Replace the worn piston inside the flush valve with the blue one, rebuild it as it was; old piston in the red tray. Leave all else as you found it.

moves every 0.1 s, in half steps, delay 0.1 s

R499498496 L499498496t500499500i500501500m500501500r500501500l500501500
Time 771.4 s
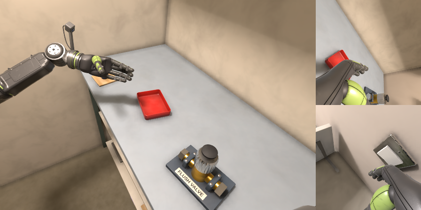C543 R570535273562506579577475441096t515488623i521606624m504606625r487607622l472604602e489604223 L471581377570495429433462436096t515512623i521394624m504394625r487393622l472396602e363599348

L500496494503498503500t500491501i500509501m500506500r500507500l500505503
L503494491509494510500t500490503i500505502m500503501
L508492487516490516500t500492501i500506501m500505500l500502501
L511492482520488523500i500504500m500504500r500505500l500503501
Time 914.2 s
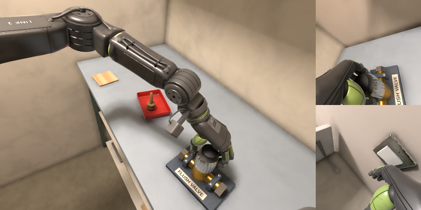C543 R570535273562506578577475441096t515488623i521606624m504606625r487607622l472604602e489604223 L538608316499600501411499545050t516484624i521418625m504420626r487426622l473424610e454545365

L499494498499570498500e521528473
L499494498499572498500
L499494498499574498500t500467491
L499496498499574498500
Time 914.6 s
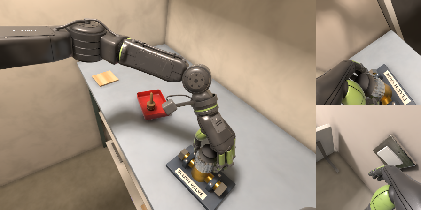C543 R570535273562507578577475441096t515488623i521606624m504606625r487607622l472604602e489604223 L539608316499600501445499584050t517484624i521418625m504420626r487426622l473424610e457551360

L497496499500572500500
L497496499500560500500
L497496499500544500500t499468491
L495496497500524500500
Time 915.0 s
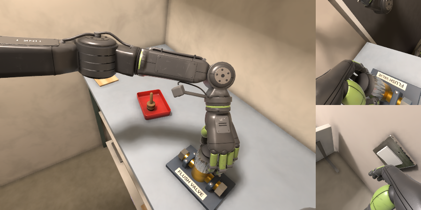C543 R570536273562506578577475441096t515488623i521606624m504606625r487607622l472604602e489604223 L539608316500600501493499600050t517484624i521418625m504420626r487426622l473424610e467552344

hold
hold
Lt498468492
L496498499500500500500
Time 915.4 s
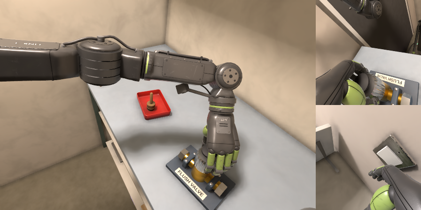C543 R570536273562506579577475441096t515488623i521606624m504606625r487607622l472604602e489604223 L539608316501600501503499600050t517484624i521418625m504420626r487426622l473424610e470551338

hold
hold
hold
L496496499t497473493i499517497m501510497
L495496497499496503500t499488498i500507499m500504499
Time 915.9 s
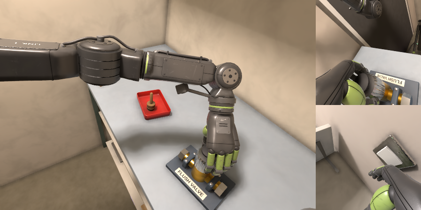C543 R570535273562506578577475441096t515488623i521606624m504606625r487607622l472604602e489604223 L539608316501600501504499600050t517484624i521418625m504420626r487426622l473424610e470551338

L495496497499488503500t500501500i500499500m500499500r500499500l500499500
L495494497501476502500t501503500i500497500m500498500r500497500l500497500
L494496500501456502500t501504500i500495500m500495500r500495500l500495500
L494498500500436500500t500511500i500490500m500491500r500487500l500488500
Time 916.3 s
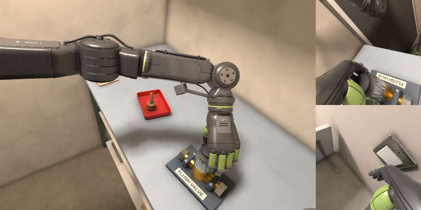C543 R570536273562506579577475441096t515488623i521606624m504606625r487607622l472604602e489604223 L539607316500600501494499600055t516487624i521416625m504419626r487425622l473423610e467552344

L493496498500426500500t499510500i500495500m500495500e449494579
L493496498498426501500t498506500i499500500l500493499
L497498499498426501500t499500500e468468546
L499498496500428500500t499498500
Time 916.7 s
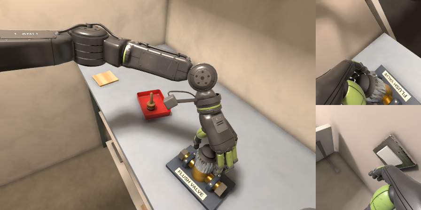C543 R570535273562506579577475441096t515488623i521606624m504606625r487607622l472604602e489604223 L538607316500600501445499584071t516497624i521410625m504412626r487412622l473412610e457551360

L497496497498432501500t500498500i500501500
L496498495498434501500e492490509
L497500497498432501500t500499500e496522501
L497500497500426500500e500550492
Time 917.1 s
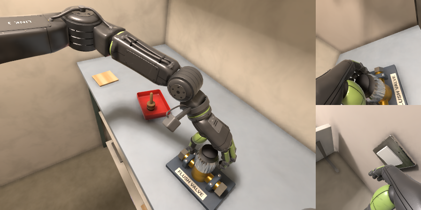C543 R570535273562506579577475441096t515488623i521606624m504606625r487607622l472604602e489604223 L538608316499600501411499545068t515495624i521412625m504412626r487412622l472410609e454544365

L498498501500418500500e507556481
L500496500500408500500
L499498498501400502500
L499498498501394502500
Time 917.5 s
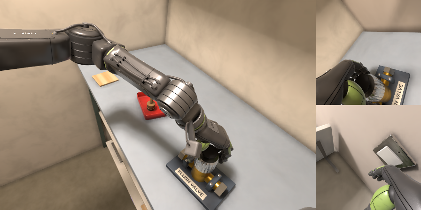C543 R570536273562507578577475441096t515488623i521606624m504606625r487607622l472604602e489604223 L538608316500600500401500485068t515495624i521412625m504412626r487412622l472410609e455553362

L499500498501394502500e552512419
L497500499501394502500
L497500499501394504500e549496403
L495502497501404504500e542484407
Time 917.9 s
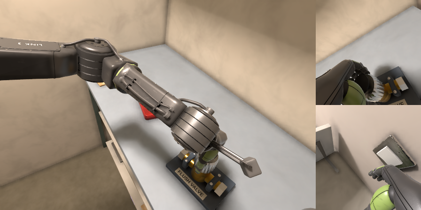C543 R570535273562506578577475441096t515488623i521606624m504606625r487607622l472604602e489604223 L539607315501600499441500419068t515495624i521412625m504412626r487412622l472410609e465556346

L496498499503422501500e535478418
L496496499503448501500
hold
L494498502500496500500
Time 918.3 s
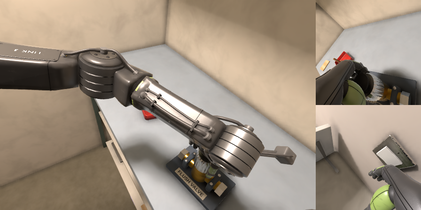C543 R570536273562506578577475441096t515488623i521606624m504606625r487607622l472604602e489604223 L539608315500600501497501400068t515495624i521412625m504412626r487412622l472410609e472553329

hold
Lt500499500i500501500m500501500r500501500
L498498501500502500500t500488500i500512500m500512500r500512500l500511500
L498498501500504500500
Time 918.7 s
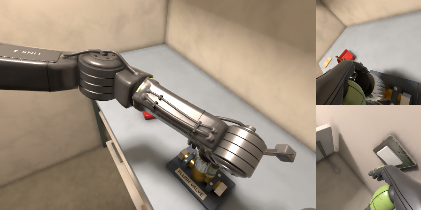C543 R570536273562506579577475441096t515488623i521606624m504606625r487607622l472604602e489604223 L538608315500600501498501400067t515494624i521412625m504412626r487412622l472410609e472553329

L498498501500510500500t500489500i500507500m500512499r500512500l500510499e499492509
L497498497498522501500t500501500i501500500m500501499r500503500l500502500
L499496496497548499500t500488498i500506499m500503498
L499496496499582498500t501475495i500514498m500507498
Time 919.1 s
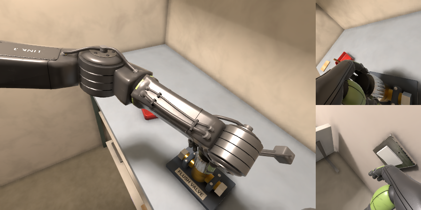C543 R570536273562506579577475442096t515488623i521606624m504606625r487607622l472604602e489604223 L538608316500600500485500401054t516487625i521417626m504419626r487425622l472422609e471552335

L497496499499604498500t502469492i499519497m500511497e464484593
L498496501499610498500t503471493
L498494501499608498500t504469492i500521497m501514497r500502500l500503500
L500494500497608499500i500521497e452486574
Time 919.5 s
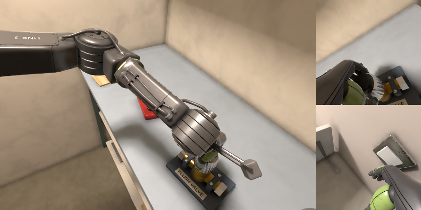C543 R570535273562506579577475442096t515488623i521606624m504606625r487607622l472604602e489604223 L538608315500600501420500440051t514484624i520417625m503419625r487424622l472422610e461550355

L499494498497602499500
L499494498499592498500e467482542
L499494496499582498500
L499494496499576498500
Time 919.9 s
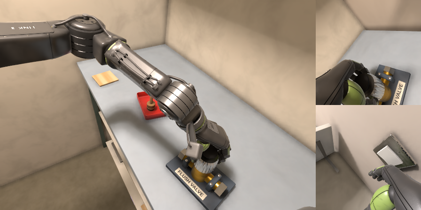C543 R570536273562507579577475442096t515488623i521606624m504606625r487607622l472604602e489604223 L538608316499600500400499501050t515484624i521418625m504420625r487426622l472424610e455547363

L499492498499572498500
L499492498499568498500
L499492498499570498500
L499494498499572498500e517520476
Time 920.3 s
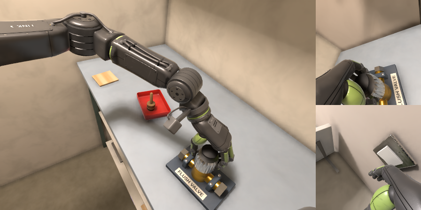C543 R570536273562507578577475441096t515488623i521606624m504606625r487607622l472604602e489604223 L538608316499600501418498558050t516484624i521418625m504420625r487426622l472424610e454550364

L499494498499572498500
L497494499499576498500
L497494499499578498500
L497494499499576498500
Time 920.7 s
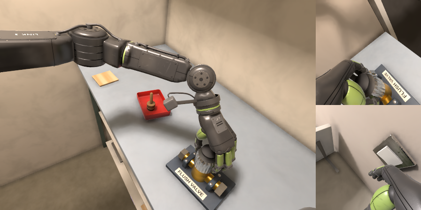C543 R570536273562507578577475441096t515488623i521606624m504606625r487607622l472604602e489604223 L539608316499600501462499592050t517484624i521418625m504420625r487426622l472424610e461553354

L496494499499564498500
L495496497500546500500
L493494498500526500500
L493494498t500468492m501512498
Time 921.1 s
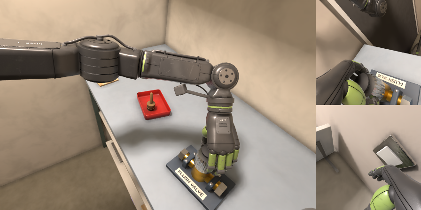C543 R570536273562506578577475441096t515488623i521606624m504606625r487607622l472604602e489604223 L539608316500600500500500600050t517484624i521418625m504420625r487426622l472424610e469552341

hold
hold
L494494500500498500500t500474494i499516498m501509498
L494494500500494500500t500490499i499506500m500504500
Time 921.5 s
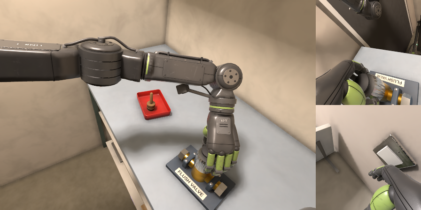C543 R570536273562506579577475441096t515488623i521606624m504606625r487607622l472604602e489604223 L539608316500600500504500600050t516485624i521418625m504420626r487426622l472424610e469552339

L494494500500488500500t501501500i500499500m500499500r500499500l500499500
L496494499498478501500t501503500i500497500m500497500r500497500l500497500e484498535
L496496501500456500500t501504500i500495500m500495500r500494500l500494500
L496496501500434500500t501510499i500490499m500491499r500487500l500490500
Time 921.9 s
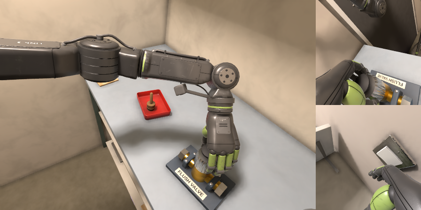C543 R570535273562506579577475441096t515488623i521606624m504606625r487607622l472604602e489604223 L539607316500600500490500599056t516488625i521416626m504418626r487424622l472422610e465552348

L494498500498424501500t500510499i500495500m500495499r500488500l501491500
L496498499498422501500t499505500i500499500
L497498499500422500500t499500500i500503500l500498500e468470546
L497498497500426500500t499497500l500498499
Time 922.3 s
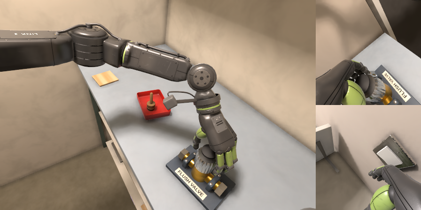C543 R570536273562506579577475442096t515488623i521606624m504606625r487607622l472604602e489604223 L539608316500600501444499583071t516497624i521410625m504412625r487412622l473412610e457551360

L499496496498432501500t500498500
L497498497498434501500e494486508
L497498497498434501500e498516501
L497498499498432501500e500542494
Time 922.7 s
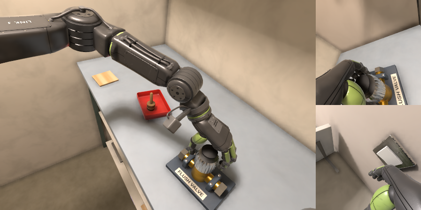C543 R570536273562506579577475441096t515488623i521606624m504606625r487607622l472604602e489604223 L538608316500600501407499538067t515495624i521413625m504412625r487411622l474414610e453546365

L498498501500422500500l499496499
L499498498500412500500
L501498496501408502500
L499500498501406502500
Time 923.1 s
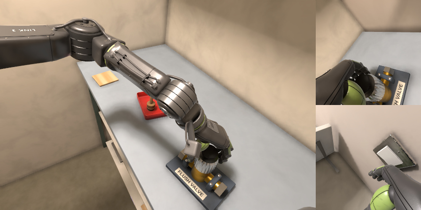C543 R570536273562507579577475441096t515488623i521606624m504606625r487607622l472604602e489604223 L538608316500600500401500486067t515495624i521413625m504412625r487411622l473411609e455550362

L497500499503412501500
L497500499503426501500
L497498499501450502500e526500456
L496498501500478500500
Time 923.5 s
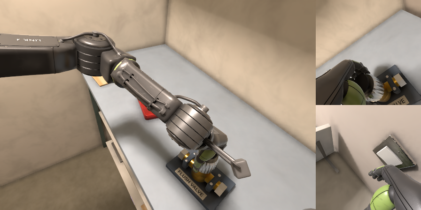C543 R570536273562506578577475441096t515488623i521606624m504606625r487607622l472604602e489604223 L539608315500600500432500427067t515495624i521413625m504412625r487411622l473410609e465553348

hold
hold
hold
hold
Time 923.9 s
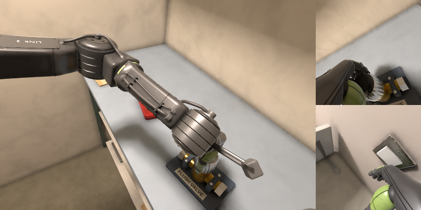C543 R570536273562506579577475441096t515488623i521606624m504606625r487607622l472604602e489604223 L538608315501600500436500423067t515495624i521413625m504412625r487411622l473410609e465553348

L498498501500502500500t500492500i500508500m500507500r500506500l500507500
L498498501500506500500t500487500i500513500m500512500r500511500l500511500
L498496501500514500500t500487500i500513500m500512500r500511500l500511500
L497496499500528500500t500499500i500501500m500499500r500506500l500503500
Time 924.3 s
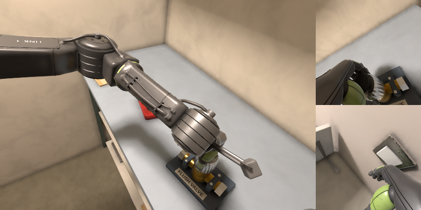C543 R570536273562506579577475441096t515488623i521606624m504606625r487607622l472604602e489604223 L539608316500600500432500427053t515487624i521419626m504420626r487421622l473420609e464553349

L497496497500554500500t500488499i499506500m500501499
L495496497500574500500t501475495i499512498m500504498
L496496501499572498500t502469493i499517497m500509498e467492548
L499496503499562498500i500518497
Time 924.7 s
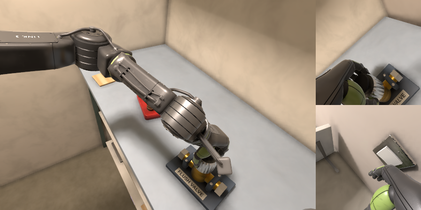C543 R570535273562506579577475442096t515488623i521606624m504606625r487607622l472604602e489604223 L538608315500600501406500465051t516484624i521418625m504418625r487423622l473420609e458552358

L499496503499556498500t502469492i500521497m501513498r500503500l500504500
L501494502499554498500
L501494502499554498500e485490519
L500496500500554500500
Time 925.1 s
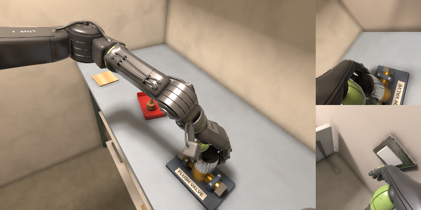C543 R570536273562507579577475441096t515488623i521606624m504606625r487607622l472604602e489604223 L538608315500600501400500502050t516485624i522420625m504419625r487425622l473424609e454551363

L498496501500556500500
L500494500499556498500
L500494500499554498500t499468491
L498494501499556498500
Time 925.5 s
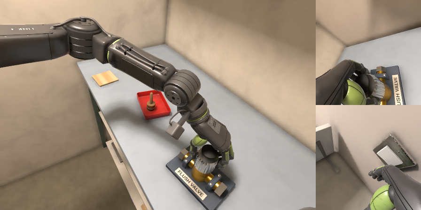C543 R570536273562507579577475442096t515488623i521606624m504606625r487607622l472604602e489604223 L538608316499600501411499546050t520485624i522419626m503420626r487425622l473424609e452551365

L500494500499556498500t495468491m501510497
L500496500499556498500
L497496499501558497500t491468491
L499496503502556499500t488468491m502509498
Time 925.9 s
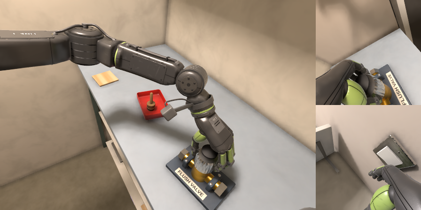C543 R570535273562506578577475441096t515488623i521606624m504606625r487607622l472604602e489604223 L538608316500600500433500574048t525484624i521420626m503421625r487425622l473424609e454554363

L501496504502544499500
L504496507501528497500t484470491m502511498
L505496509501522497500
L504496507502522499500t480470491
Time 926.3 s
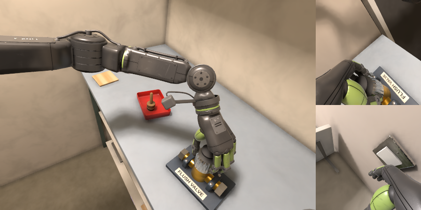C543 R570535273562506578577475441096t515488623i521606624m504606625r487607622l472604602e489604223 L537608315500600500455500589045t527482624i521422625m504421625r487425622l473424609e457556358

L503500501500492500500t492471492m500509498
hold
hold
Lt494471492r501505499
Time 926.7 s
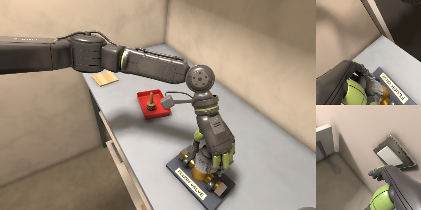C543 R570535273562506579577475442096t515488623i521606624m504606625r487607622l472604602e489604223 L537608315500600499454501589044t526481624i522424625m504420625r487425622l473424609e457557358

hold
L499498498500500500500
Lr500501499
hold
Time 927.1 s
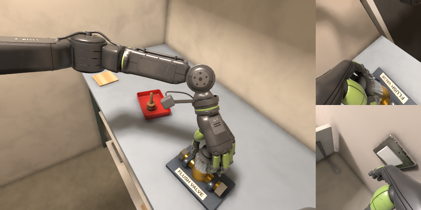C543 R570536273562506579577475441096t515488623i521606624m504606625r487607622l472604602e489604223 L537608314499600498454501589044t526481624i522424625m504420625r487426622l473424609e457557358

hold
L497498499500500500500i498514497r500504500
hold
hold
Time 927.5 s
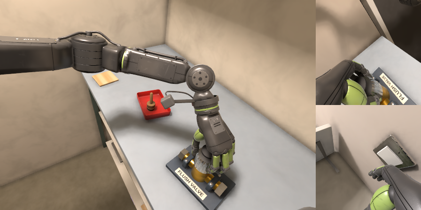C543 R570535273562506578577475441096t515488623i521606624m504606625r487607622l472604602e489604223 L537608314499600498454502589044t525481624i521424625m503420625r487426622l473424609e457557358

Lt496471492r501502500
L497498499
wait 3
L503498501502498499500t497476495i499512498m501508499r500502499
L506498505504498499500t499491499i500504500m500503500r500501500
Lt500501500i500499500m500499500r500499500l500499500
